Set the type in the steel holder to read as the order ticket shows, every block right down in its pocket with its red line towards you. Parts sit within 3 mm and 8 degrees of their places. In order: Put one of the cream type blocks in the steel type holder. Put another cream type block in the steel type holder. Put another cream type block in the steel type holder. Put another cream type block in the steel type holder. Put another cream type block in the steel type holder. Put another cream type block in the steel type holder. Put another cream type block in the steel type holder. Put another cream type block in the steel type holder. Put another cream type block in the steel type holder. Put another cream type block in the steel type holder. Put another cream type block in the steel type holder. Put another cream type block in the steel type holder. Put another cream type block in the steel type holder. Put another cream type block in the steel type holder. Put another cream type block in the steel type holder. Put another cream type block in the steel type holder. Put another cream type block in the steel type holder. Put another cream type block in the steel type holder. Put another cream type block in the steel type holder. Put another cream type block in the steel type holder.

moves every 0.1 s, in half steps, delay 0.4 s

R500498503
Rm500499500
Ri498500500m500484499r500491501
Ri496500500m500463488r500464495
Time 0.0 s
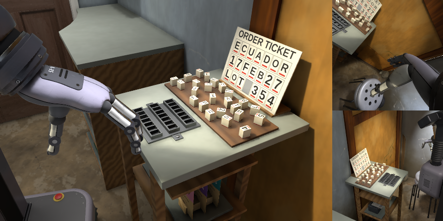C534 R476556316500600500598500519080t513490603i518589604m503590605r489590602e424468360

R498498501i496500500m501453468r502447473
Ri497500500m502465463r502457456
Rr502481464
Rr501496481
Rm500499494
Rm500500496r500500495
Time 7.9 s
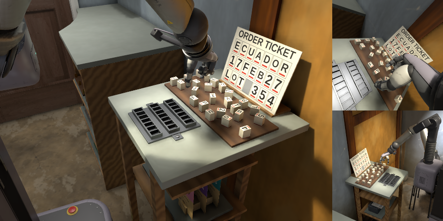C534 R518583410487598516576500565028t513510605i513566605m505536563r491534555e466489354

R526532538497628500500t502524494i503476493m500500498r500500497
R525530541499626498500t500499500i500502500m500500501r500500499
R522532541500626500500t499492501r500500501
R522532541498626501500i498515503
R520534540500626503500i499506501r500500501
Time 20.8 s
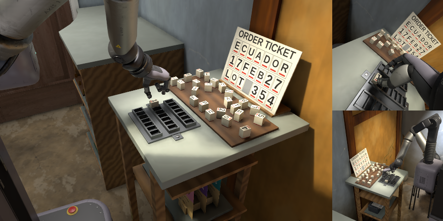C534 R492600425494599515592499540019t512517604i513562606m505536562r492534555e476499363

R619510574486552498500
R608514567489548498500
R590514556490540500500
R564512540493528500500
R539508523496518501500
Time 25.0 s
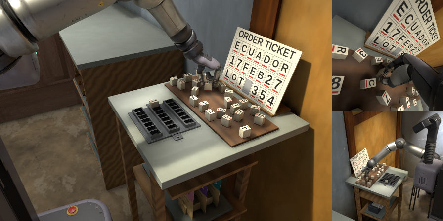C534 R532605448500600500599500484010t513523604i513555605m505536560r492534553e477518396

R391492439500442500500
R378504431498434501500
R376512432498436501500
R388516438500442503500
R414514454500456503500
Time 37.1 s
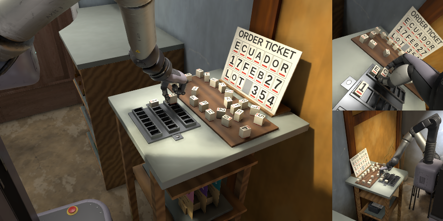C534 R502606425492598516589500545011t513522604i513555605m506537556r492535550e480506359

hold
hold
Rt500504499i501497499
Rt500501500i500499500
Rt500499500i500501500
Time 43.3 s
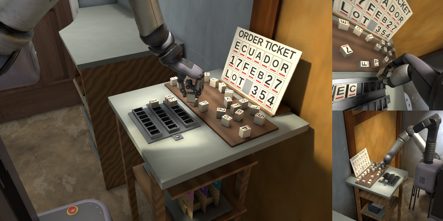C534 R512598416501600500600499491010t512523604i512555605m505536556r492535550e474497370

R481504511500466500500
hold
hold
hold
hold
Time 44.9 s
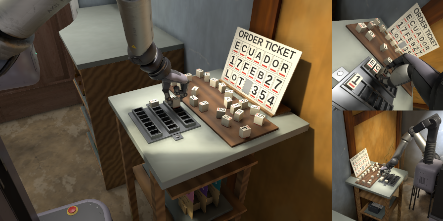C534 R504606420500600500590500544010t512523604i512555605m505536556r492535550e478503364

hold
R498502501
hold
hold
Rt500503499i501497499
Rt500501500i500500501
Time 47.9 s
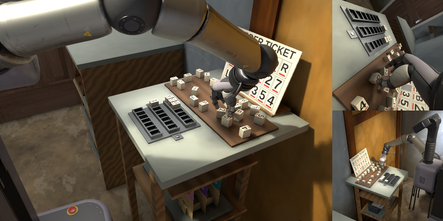C534 R537602401513599511436500577021t513516604i513564606m505536562r492534555e487527357

hold
hold
R498506501
R498514501499502498500
R498522501
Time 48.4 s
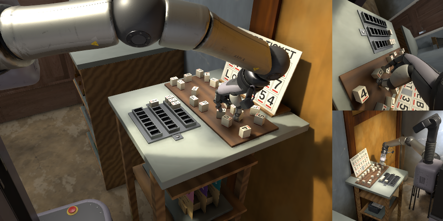C534 R538603400512599512429500571021t513516604i513564606m505536562r492534555e488529359

R498524501
R497522500500502500500
R497516500
hold
R498502501
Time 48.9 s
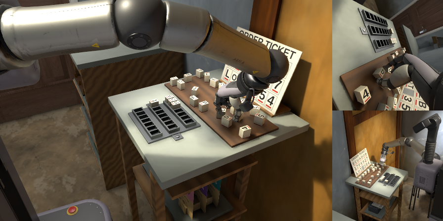C534 R538606400512599512430500571021t513516604i513564606m505536562r492534555e488531359

hold
hold
hold
hold
hold
R496498501
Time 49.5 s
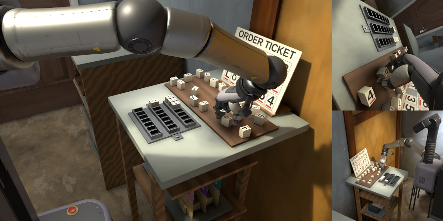C534 R538608400512599512430500572021t513516604i513564606m505536562r492534555e488532359

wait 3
Rt500504500i500495500
Rt499511500i500488500
Rt500507500i500492500
R498496501t500505499i500494498m500500499r500500499
R498490501t501505499i501495498m500500497r500500497
R498480501t501507499i501494499
R497464500m500500497
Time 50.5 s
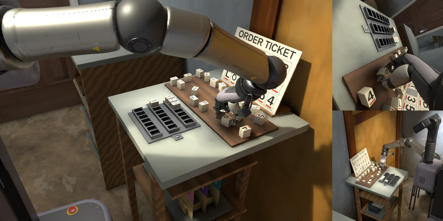C534 R538608400512599512430500572012t512522604i513557606m505536562r492534555e488532359

R496452501500502500500t500506499m500500497r500500498
R490446503500512500500r500500498
R483446507500524500500m500500498
R469460512500548500500
R459474518502570499500m500501499r500501499
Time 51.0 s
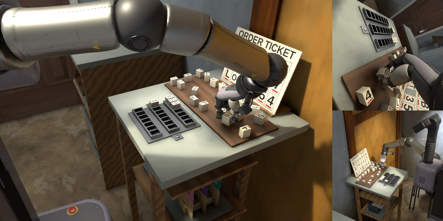C534 R538605400512599512430500572010t513523605i513556606m505536559r492534553e488529358

R445486523502590499500
R439492525502602499500
R434496528501608502500
R434498528501612502500
R434500528501612502500
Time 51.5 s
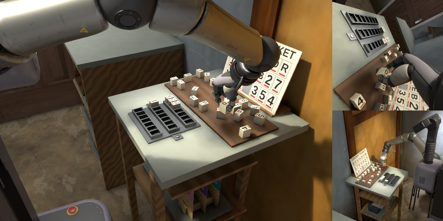C534 R534597401516598508452501588010t513523604i513556606m505537556r492534550e483515349

R436502527500614500500
R436506524500612500500e474448563
R439510522499610498500e483462575
R444514519499602498500
R449514515497590500500
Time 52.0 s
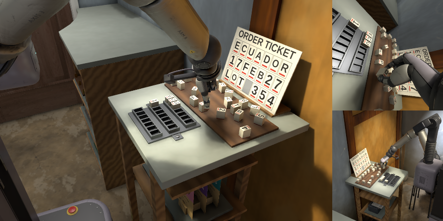C534 R522597407516599496525500597011t512523604i513556606m505537556r492535550e474499349

R462512513499568498500
R474508509499546498500
hold
R492502503
R497500502500504500500
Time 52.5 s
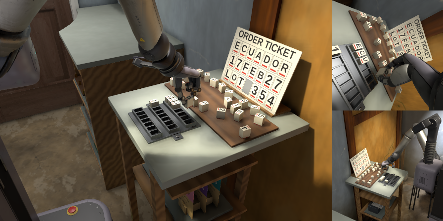C534 R510599410510599486582500557011t512523604i513556606m505537556r492535550e471494364

hold
hold
hold
R498502501
R498508501
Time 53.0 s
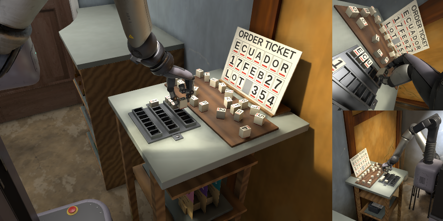C534 R508600411508598485590500544011t512523604i513556606m505537556r492535550e471494368

R500516503500502500500
R500524503
R501530502
R498534501
R498530501
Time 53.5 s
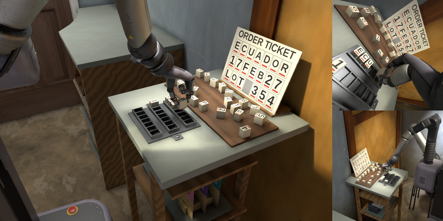C534 R508601411508598484590500544011t512523604i513556606m505537556r492535550e472495368

R498526501
R498520501
R500512500
hold
R498502501
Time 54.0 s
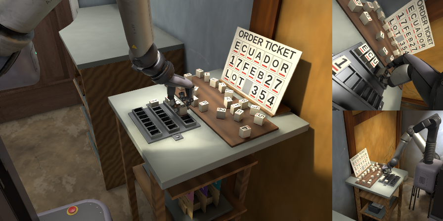C534 R508607411507599484590500543011t512523604i513556606m505537556r492535550e476500369

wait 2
Rt501504499i500495499
Rt500501500i500498500
Rt500499500i500501500
Rt500498500i500502500
R498492501t500497500i500503500
R498480501t500496500i500504500
R498462501500498500500t500497500i500504500e480472490
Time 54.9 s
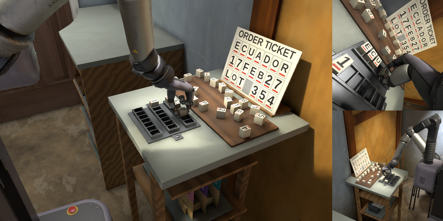C534 R508609411508599485590500543013t512522605i513557606m505537556r492535550e477501369

R498450504500496500500i500502500m500499503r500499503e473462487
R499446516500482500500m500500504r500499504
R498452531501466502500i500499499m500500505r500499504
R499466553505442504500m500500504
R499480570506420505500m500500502r500500502
R501490583508404507500m500500501
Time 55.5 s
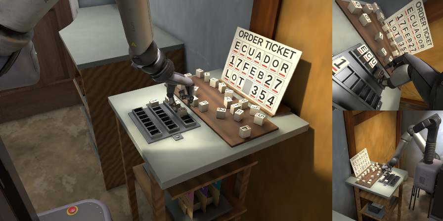C534 R508602412508599485589500546018t512518605i513561606m505537558r492534552e473496368

R502498590507394510500m500500501
R502500595505390511500
R501504596504388512500
R501508596501388512500e534562560
R501512593501390512500e533574575
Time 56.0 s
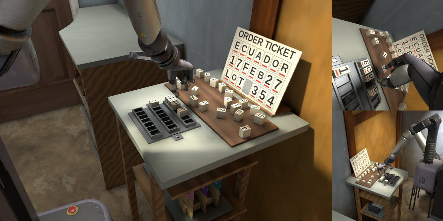C534 R508598426510599494554500584018t512518605i513561605m505537562r492534556e473496366

R499516587498398511500e527582582
R499516577500412510500e522586581
R498512558498434507500e513572565
R498508538499456506500e504552546
R497502520500476503500e502530526
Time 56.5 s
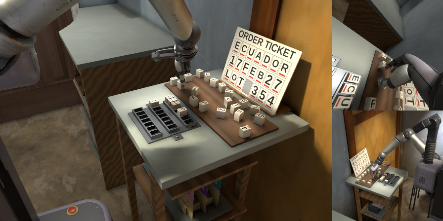C534 R509600445504600500481501598018t512518605i513561605m505537562r492534556e480508378

Re501514512
hold
hold
hold
R498500501
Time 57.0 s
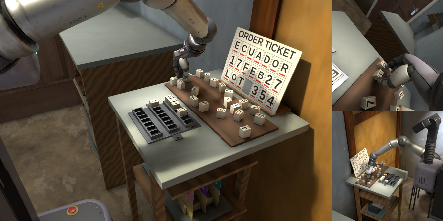C534 R509602453500600500451500587018t512518605i513561605m505537562r492534556e481519387

R498504501
R498508501
R498512501
R497514500
R497514500
R497514500
R497514500
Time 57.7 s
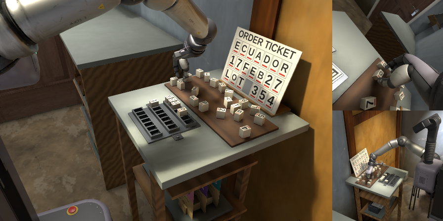C534 R509603453500600500451500587018t512518605i513561605m505537562r492534556e482519388

R498512501
R498512501
hold
hold
hold
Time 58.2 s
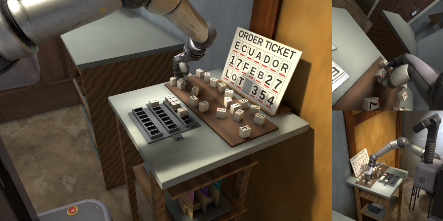C534 R509606453500600500451500587017t512518605i513561605m505537562r492534556e482521388

hold
hold
hold
hold
hold
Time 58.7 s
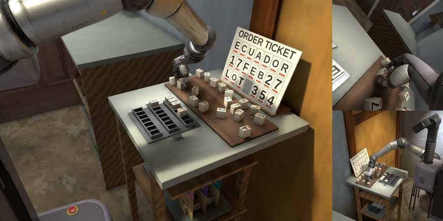C534 R509608453500600500451500587017t512518605i513561605m505537562r492534556e482522388

hold
Rt501505500i500493500
Ri500491500
Rt501505500i500496500
Rt500501500
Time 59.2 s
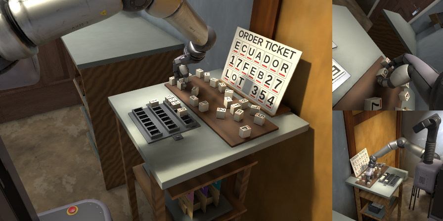C534 R509608453500600500451500587017t512518605i513561605m505537562r492534556e482522388

R497492500t500505499i501496499m500500499r500500499
R497482500t500506499i501494499m500500497r500500497
R497466500
R499452498t501506499i501494499m500500497
R497446490500510500500m500500497r500500498
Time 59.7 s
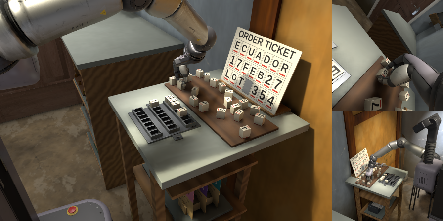C534 R509607453500600500451500587012t513521605i513556605m505537562r492534556e482522388

R498446477500524500500r500500498
R499460451500550500500m500500498
R502474429500572500500
R502488407500592500500m500500499r500501499
R500494396500604500500
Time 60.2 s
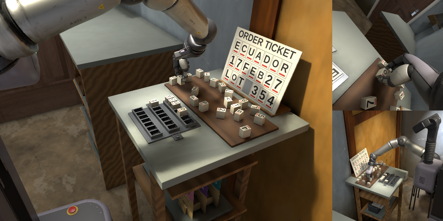C534 R509600452500600500453500588011t513522605i513555606m506537558r492534552e481515385

R500498388500612500500
R499502387500616500500
R501506386500616500500
R500510388500614500500e479478427
R500512396497604500500e487492438
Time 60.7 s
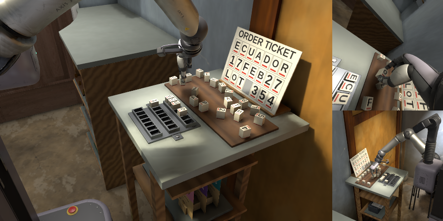C534 R510596436500600500506500600011t513522605i513555606m506537556r492535550e477501368

R500512408497592500500e492500449
R499510431497568500500e496502468
R499508454497546500500
R499504476499526498500
hold
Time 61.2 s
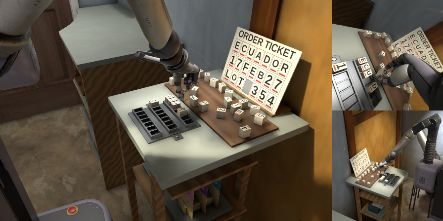C534 R510598415500600501574500568011t513522605i513555606m506537556r492535550e473497354

R499498498500504500500
hold
R500498503
hold
R500502503
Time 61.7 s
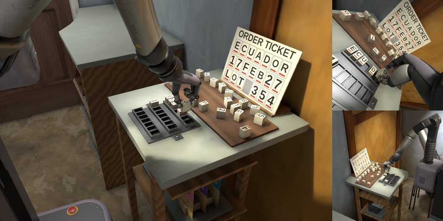C534 R510599407500600500589500545011t513522605i513555606m506537556r492535550e473497351

R500506500
R500512500500502500500
R500520500
R498528501
R500532503
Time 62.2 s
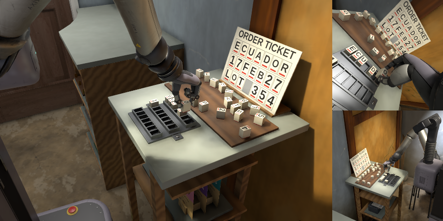C534 R510599407500600500589500545011t513522605i513555606m506537556r492535550e473497352

R498532501
R498528501
R498522501
R498516501
hold
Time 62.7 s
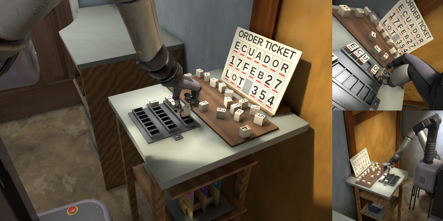C534 R511604407500600500589500545011t513522605i513555606m506537556r492535550e476502351

R498504501
hold
hold
Rt501505499i500496499r500500499
Rt500502500i500499500r500500499
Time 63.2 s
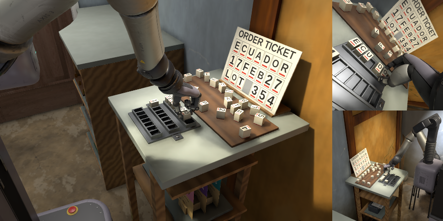C534 R511608407500600500589500545011t513522605i513555606m506537556r492535550e478505351

Rt500499500i500501500r500500501
Rt500498500i500502500r500500501
R498492501t500496500i500503500
R500482503t500496500i500504500
R498466504m500500502r500500501
R498454504500496500500t500499500m500500504r500499503
R501450509500482500500m500500504r500499504
R503454515500464500500m500500504
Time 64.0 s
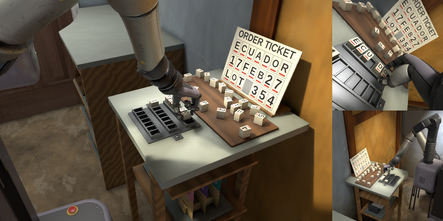C534 R511607407500600500590500545016t513519605i513559606m506537556r492535550e478504351

R507468527499440498500t500501500r500500502
R512482536499418498500
R513492542500402500500r500500501
R516498545500392500500
R514500547500388500500e528534529
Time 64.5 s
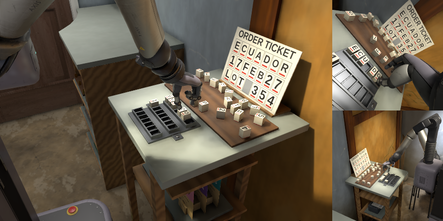C534 R511599409500600500581500558018t513518605i513561606m506537562r492534555e473497352

R514504547499386498500e534544540
R513508548500386500500
R513512548500388500500
R512514543498398501500
R510516537498410501500
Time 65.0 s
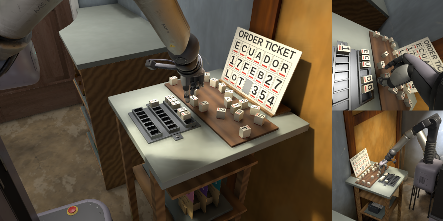C534 R515599417500600500523500597017t513518605i513561606m506537562r492534555e477502356

R506512528498434501500
R501508519500456500500
R500504510500476500500
hold
hold
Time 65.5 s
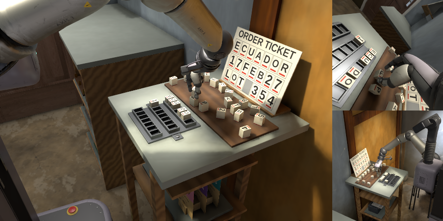C534 R517602426500600500457500590017t513518605i513561606m506537562r492534555e484515368

hold
hold
R498506501
R498514501
R498522501
R497524500
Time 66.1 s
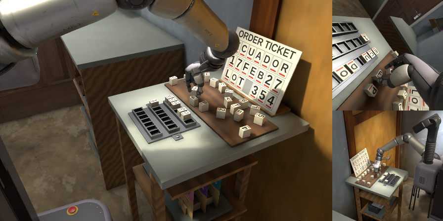C534 R518602427500600500447500585017t513518605i513561606m506537562r492534555e485517370

R497522500
R497516500
hold
hold
R498500501
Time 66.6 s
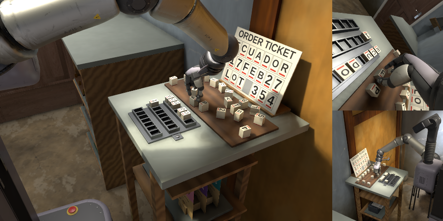C534 R518606427500600500447500585017t513518605i513561606m506537562r492534555e486520370

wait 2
Rt500506500i500494500
hold
Rt500506500i500494500
Rt500501499i500497499
R498490501t500505498i500493498m500500499r500500499
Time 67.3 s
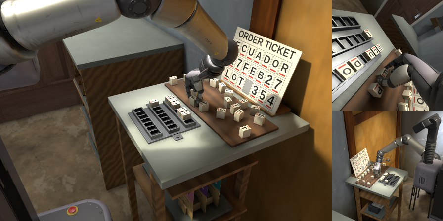C534 R518608427500600500447500585016t513519605i513559606m506537562r492534555e486521371

R498482501t500507498m500500497r500500497
R498464501
R496452501500502500500m500500497
R489446498500512500500m500500497r500500498
R482448493500526500500r500500498
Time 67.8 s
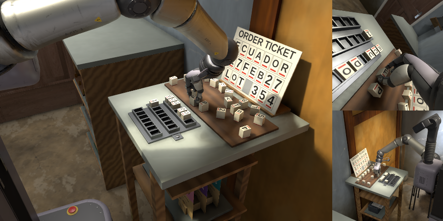C534 R518607427500600500447500585011t513522604i512555605m506537561r492534554e486520370

R469460488500550500500
R457474482500574500500
R446486477502594499500m500500499r500501499
R438494473502608499500
R436498470501614502500
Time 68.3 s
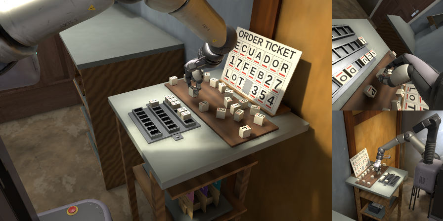C534 R516598426500600500458500591010t512523604i512555605m506537557r492534551e483511366

R433502470501618502500
R435506468500618500500e472470466
R435510468500616500500e488490474
R439514468497608500500e502504489
R447514472497594500500
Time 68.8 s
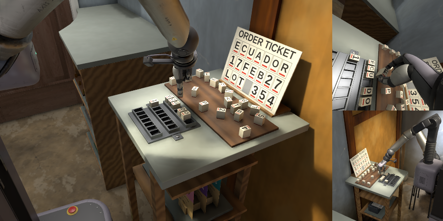C534 R505596421500600501527500596010t512523604i512555605m506537556r492535550e474498355

R460510480497572500500
R473506487499548498500
hold
R493502498
hold
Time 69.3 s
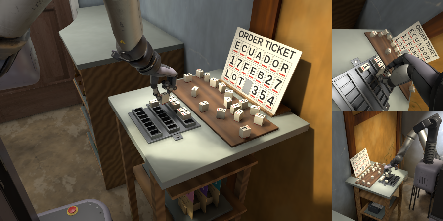C534 R494599415500600500584500555010t512523604i512555605m506537556r492535550e473497353

hold
hold
hold
hold
R500500503500502500500
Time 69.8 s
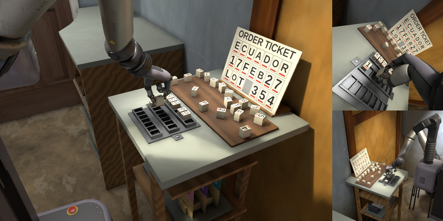C534 R492599414500600500589500546010t512523604i512555605m506537556r492535550e474498355

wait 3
R498502501
R498508501
R500518503
R501526502
R501530502
R500532500
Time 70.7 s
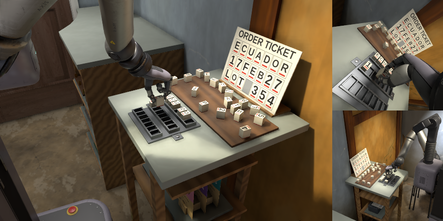C534 R492600414500600500589500545010t512523604i512555605m506537556r492535550e475498355

R498530501
R498526501
R498520501
R498514501
hold
